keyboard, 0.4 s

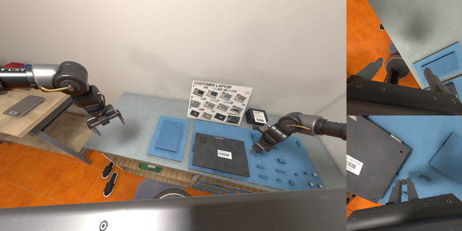R 498 687 283, 0 100 0, 84 0 54, 15. L -316 494 324, 0 100 0, 82 0 58, 110. Base. Camera 1593, 0 78 63, 100 0 0

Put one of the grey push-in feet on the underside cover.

R> a102 r1 w41 x3
